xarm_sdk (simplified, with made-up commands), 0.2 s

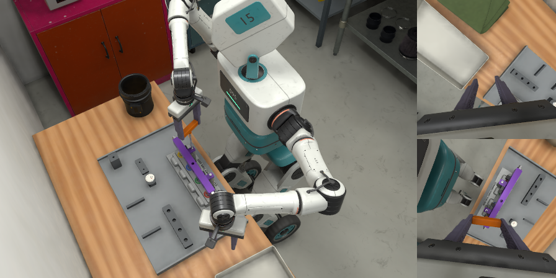R 333 2 248, 0 0 -100, 92 38 0, 79. L 428 427 208, 0 0 -100, 74 -67 0, 50. Base. Camera 652 873 1464, -24 -53 -81, -88 47 -5
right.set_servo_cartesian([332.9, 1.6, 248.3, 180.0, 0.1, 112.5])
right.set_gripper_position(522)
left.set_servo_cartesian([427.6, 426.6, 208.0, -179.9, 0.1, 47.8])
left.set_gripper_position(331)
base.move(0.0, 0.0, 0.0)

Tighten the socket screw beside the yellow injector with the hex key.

right.set_servo_cartesian([332.8, 1.6, 253.4, 180.0, 0.1, 130.6])
right.set_gripper_position(457)
left.set_servo_cartesian([427.6, 426.5, 208.2, -179.9, 0.1, 47.8])
